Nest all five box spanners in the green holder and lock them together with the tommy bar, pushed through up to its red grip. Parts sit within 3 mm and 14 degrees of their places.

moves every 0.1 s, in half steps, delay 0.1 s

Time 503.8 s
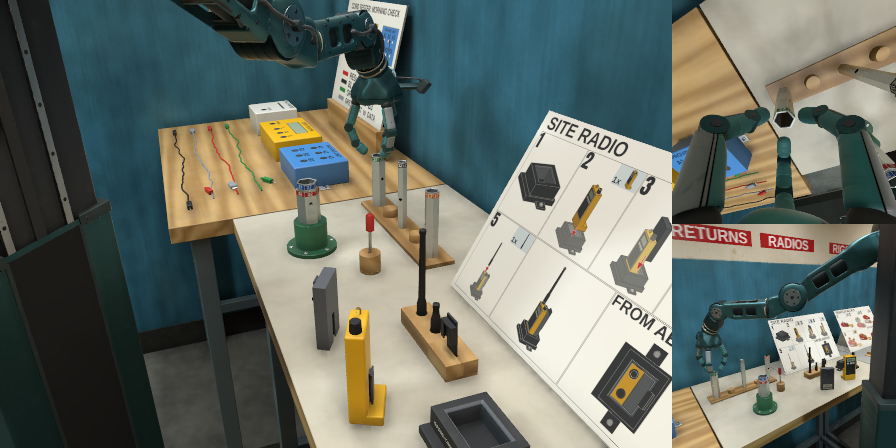C524 R518585531500600500440500420039t500472652i524514652m476514652e476518459

R500520500t500505500i497498500m504498500
R500520498
R500514500t500505500m504498500
Rt500505500i497498500m504498500
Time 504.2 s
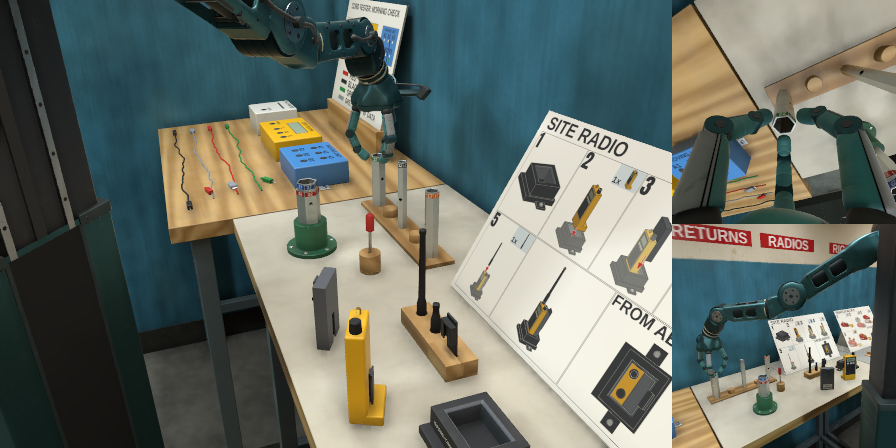C524 R518589531500600500440500420032t500476652i522513652m479512652e477517460

R500502500t500505500i497498500m504498500
Rt500505500m504498500
Rt500505500i497498500m504498500
Rt500499500i497498501m500500499
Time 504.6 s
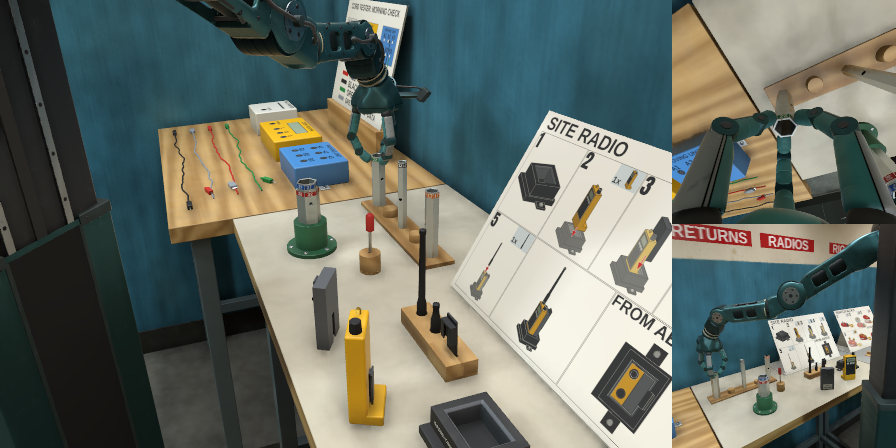C524 R518589531500600500439500420024t500481653i519511652m482510653e477516460

Rt500503499i497498499m505497498
R500496500t500510495i489494494m512493493
R500474500t500513494i487492492m516491492
R496448496
R481428479496504502500m514492493
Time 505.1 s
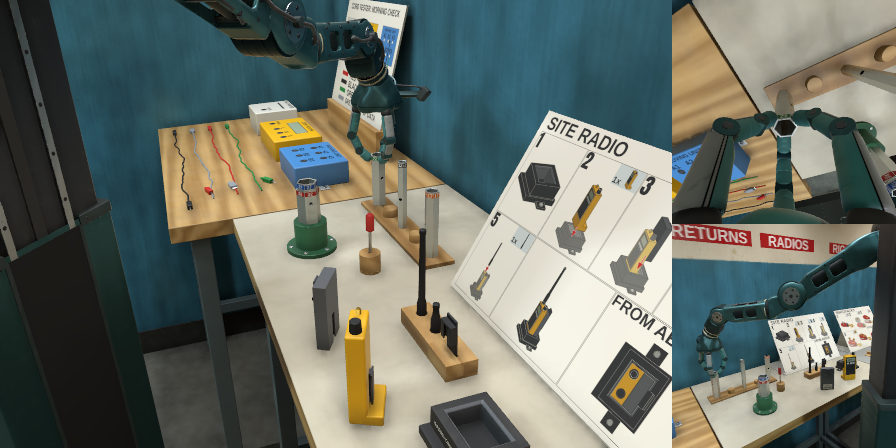C524 R518588531500600500439500420022t500482652i518510652m484509652e477517460

R464420458492510504500t500512494i487492493m515491492
R449422440492512502500t500514494i485491492m516490491
R439432429494510500500t500516492i482489490m519489489
R432438419496510498500
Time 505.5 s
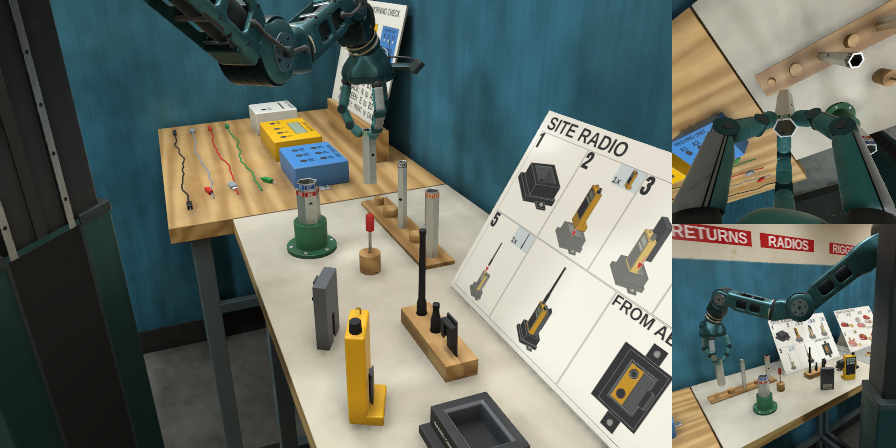C524 R512573524499600497435497424021t500482652i518510652m484509652e472527454

R432438413498512498500
R428442409500512500500
R428450407502514500500
R432462413502514500500
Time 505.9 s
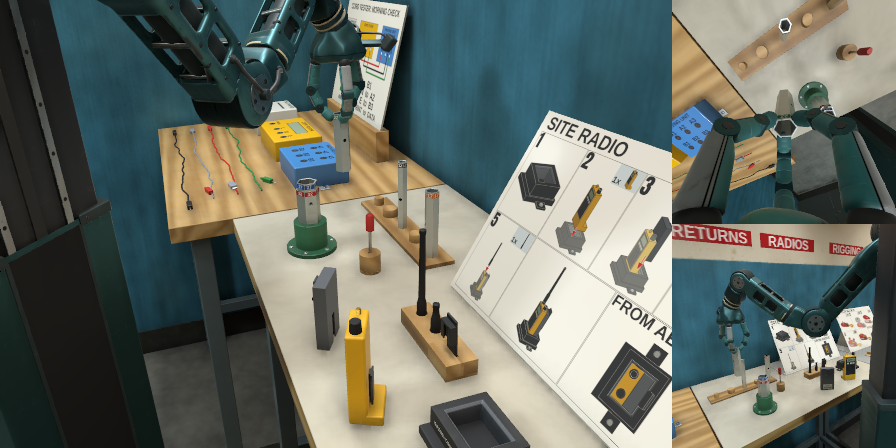C524 R498560507500600498430499429021t500483652i517510652m484509652e464539445

R440474421502512502500
R453488440500508502500
R468500459
R485504479
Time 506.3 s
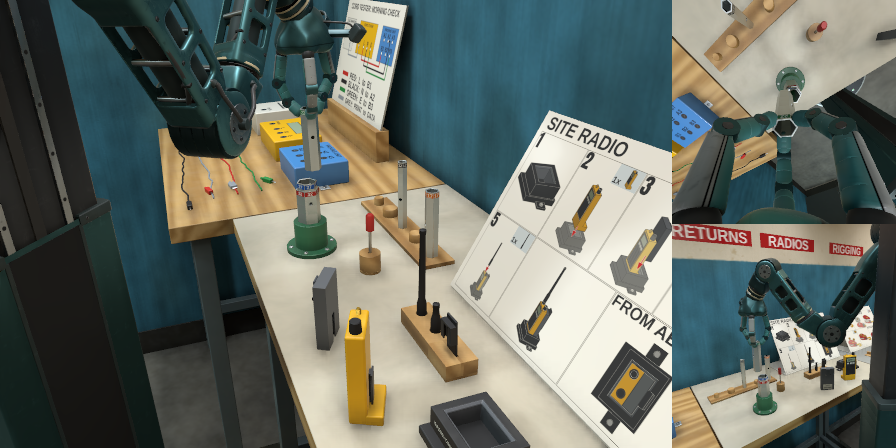C524 R486555491500600501424501435021t500483652i517510652m484509652e457546437

hold
hold
hold
hold
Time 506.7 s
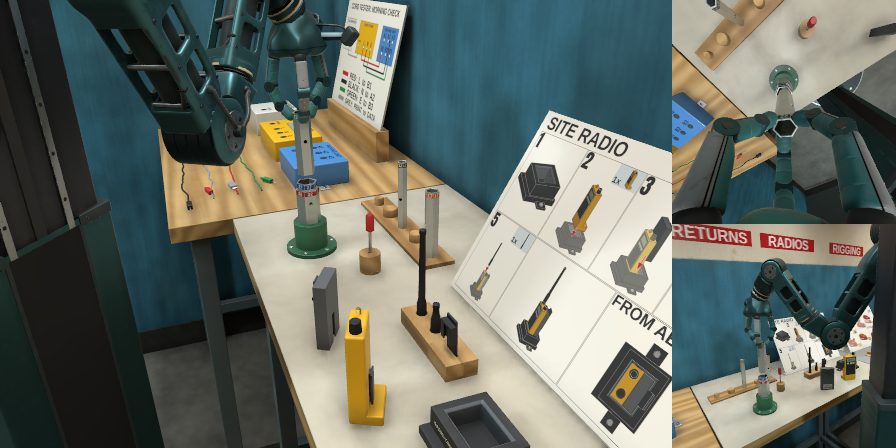C524 R484555488500600500424500435021t500483652i517510652m484509652e456547435

R500510500502500502500
R502520500502500504500
R502522500
R502514500
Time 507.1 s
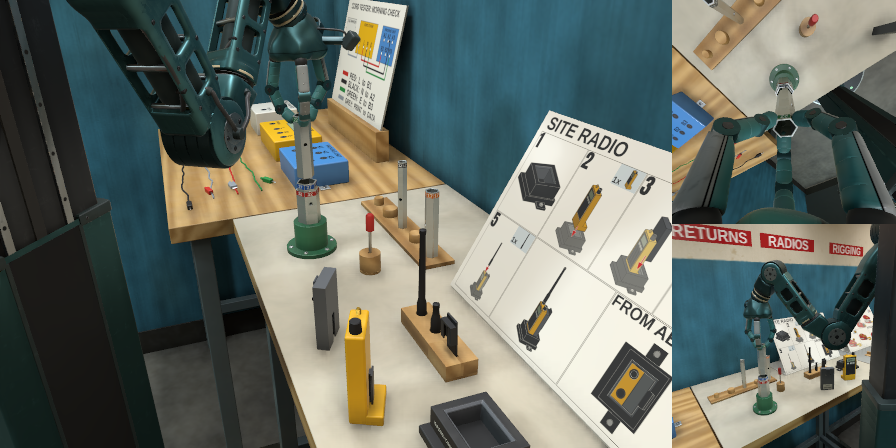C524 R484557488499600501424499435021t500483652i517510652m484509652e456547434

R500512500
R498510500
R498506500
hold
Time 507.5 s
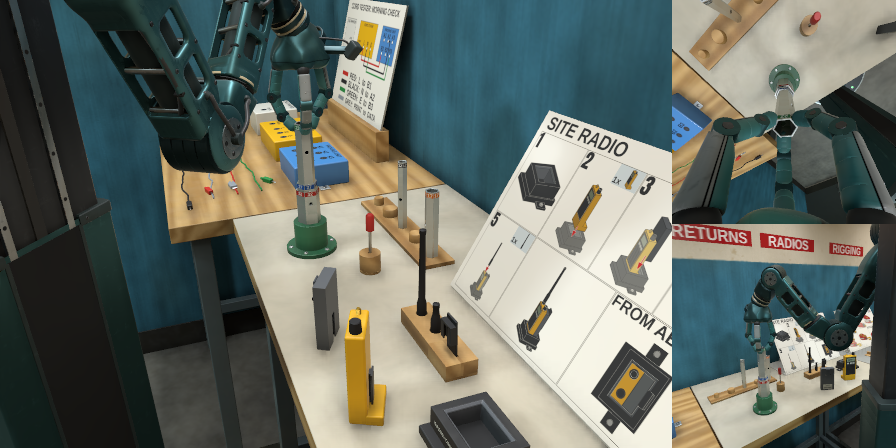C524 R484560488498600500424499435021t500483652i517510652m484509652e455548432

hold
R500532500
R500566500
R500588498
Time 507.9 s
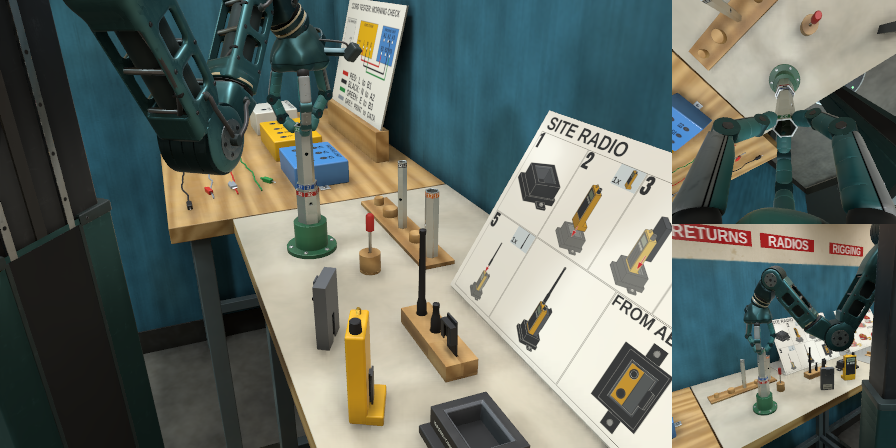C524 R484562489498600501424499435021t500483652i517510652m484509652e455549431

R500584498
R500570498
R500550500
R500526500
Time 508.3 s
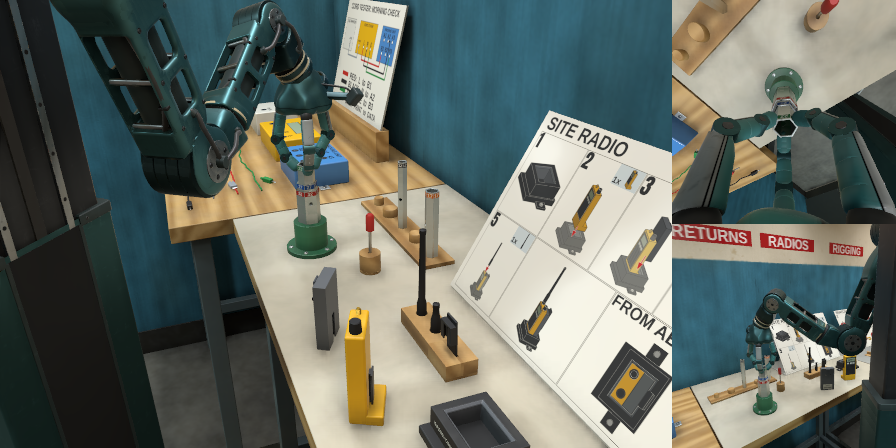C524 R484579488498600500424499435021t500483652i517510652m484509652e452553422

Ri482489489m518488489
Rm518488489
Rm518488489
R500500500t500512495i486492493m514491493
Rt500504498i495497498m505497498
Rt500499500i501500500m499500500
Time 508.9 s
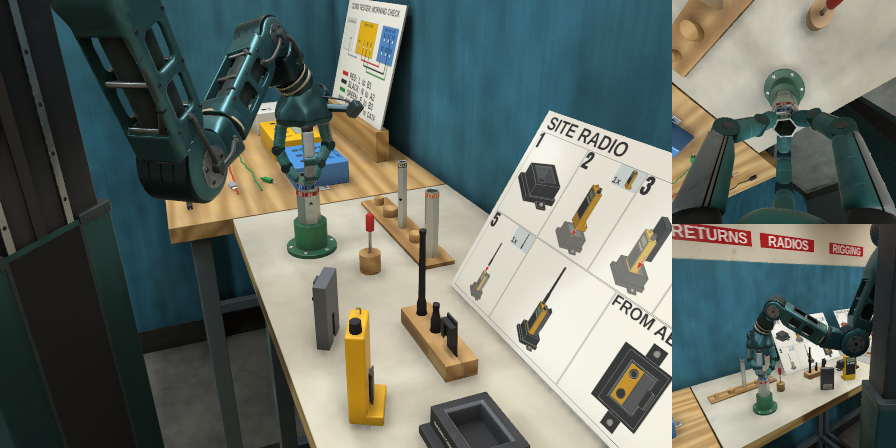C524 R484583488498600501424499435021t500483652i517510651m484509652e451553421

Rt500499500i501501500
Rt500498500i501501500m499501500
Ri502501500m498501500
Rt500496499i503502499m496502499
Ri503502500
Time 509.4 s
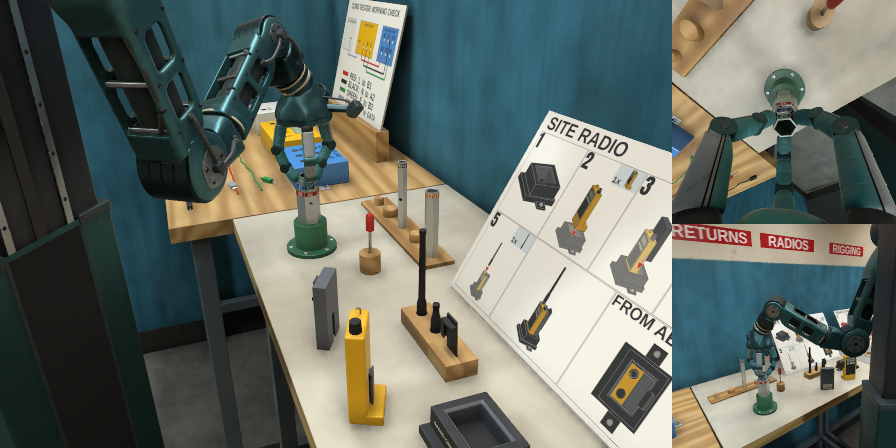C524 R484583488498600501424499435027t500479652i520512652m481511652e451553421

Rt500496500i501501500m498501500
Rm499501501
Rt500498501i500500501
hold
Rm499500500
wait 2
R500496498
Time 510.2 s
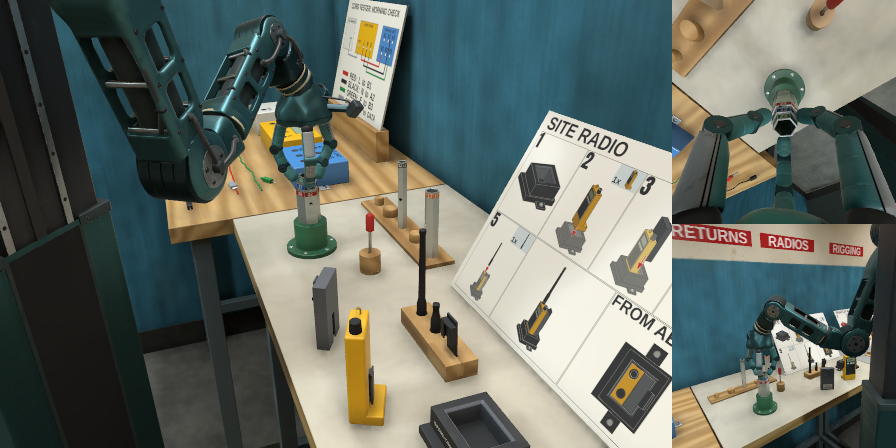C524 R484583488498600501424499435034t500474653i522513653m478513652e451553421

R500484498e500484500
R500470500e500470500
R500466500e500464500
R500480500e500478498
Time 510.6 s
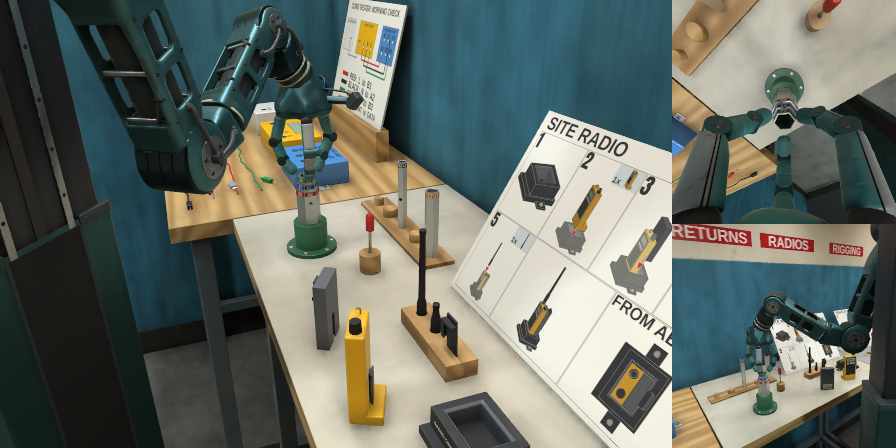C524 R484579488498600501424499435035t500474653i522513653m478513652e451551421

hold
hold
R500500500
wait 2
R512496497500514502500
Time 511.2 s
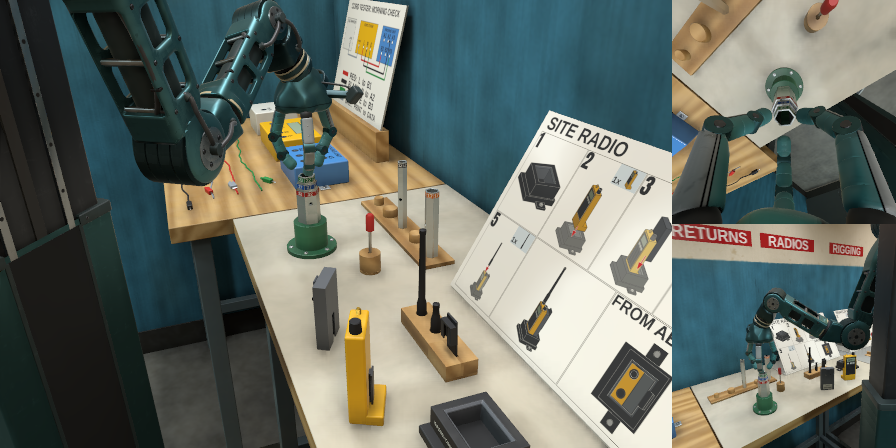C524 R484577488498600501424499435035t500474653i522513653m478513652e451548421

R534490492498536504500
R557488485496558506500
R575490483496574506500
R585496478494582504500
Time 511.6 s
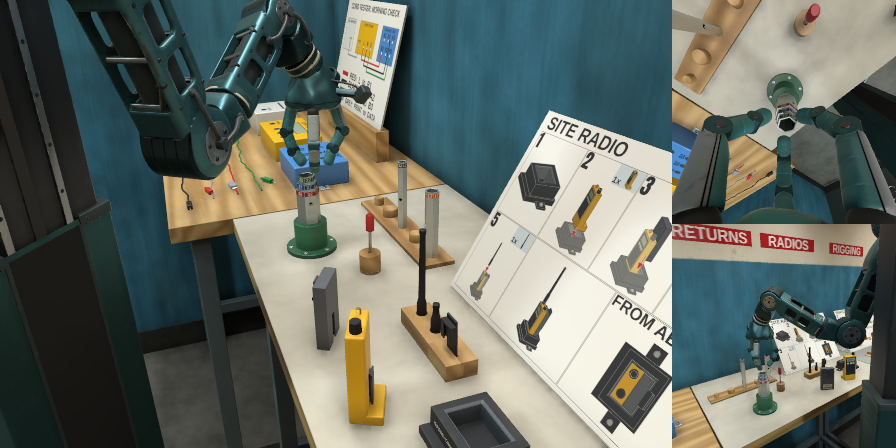C524 R490576487496600500412497453035t500474653i522513653m478513652e454546424

R589500476494586502500
R589504474494586500500
R591506472496586498500
R591508470496586496500
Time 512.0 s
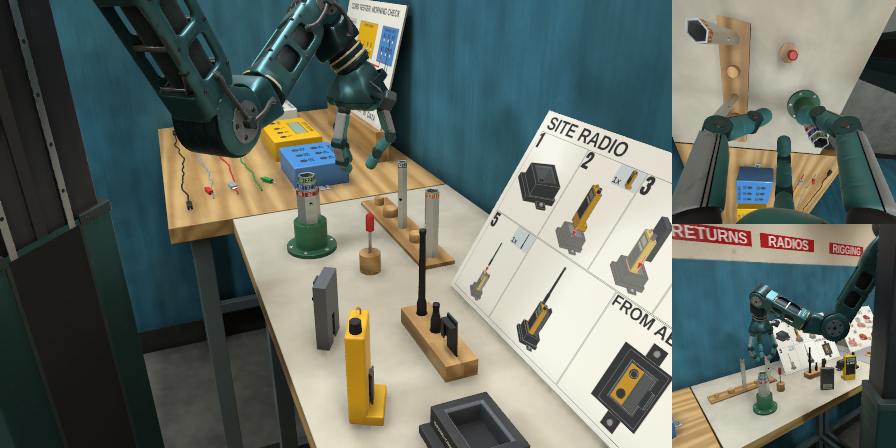C524 R506575483493600500400493504035t500474653i522513653m478513652e463541431

R593510468496586494500
R589512468496580494500
R581514468496572492500
R563518475496556492500
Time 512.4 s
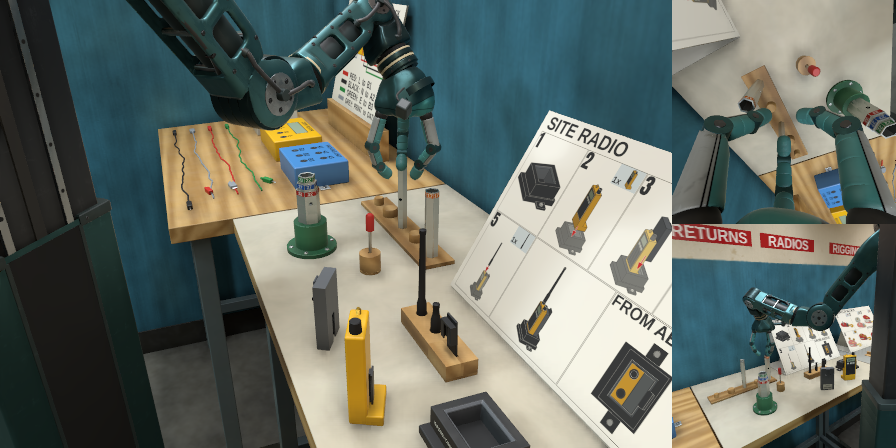C524 R526578475496600501424496565035t500474653i522513653m478513652e475534436

R539524482498536494500
R520520491500518496500
R506512496500508498500
hold
